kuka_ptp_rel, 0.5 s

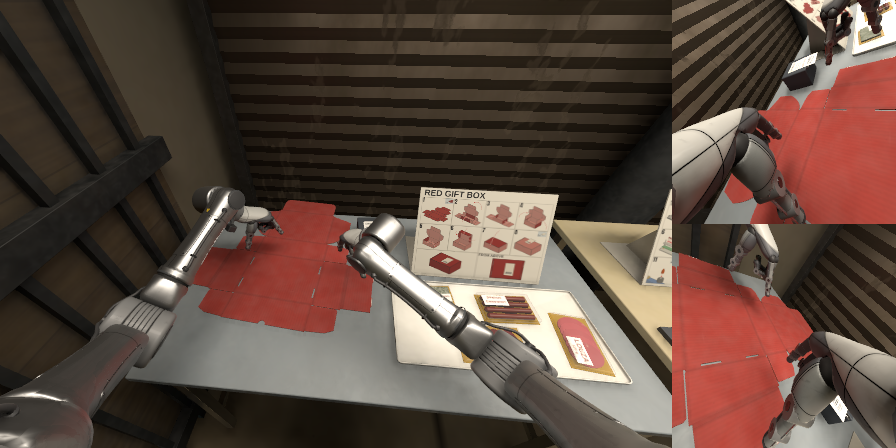R joints 37 16 -43 95 24 -72 23, 662 7 113, 1 0 -100, 83 56 1, 74, tips 9 -10 133, 17 112 134, 7 47 80, -11 43 71. L joints 36 30 -12 78 55 -75 -31, 737 296 112, 1 -1 -100, -69 72 -1, 73, tips 9 10 133, 17 -111 135, 7 -47 80, -11 -43 71. Torso joints 822. Base. Head 5 41. Camera 141 8 728, 75 6 -66, 8 -100 0

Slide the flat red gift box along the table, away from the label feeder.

R: PTP_REL {A1 -3.44, A2 -1.65, A3 -2.15, A4 -8.84, A5 -2.78, A6 10.14, A7 -2.16}
R: GRIP(73.5)
L: PTP_REL {A1 -0.88, A2 -2.98, A3 -1.90, A4 -9.50, A5 -0.16, A6 7.95, A7 -6.64}
L: GRIP(73.4)
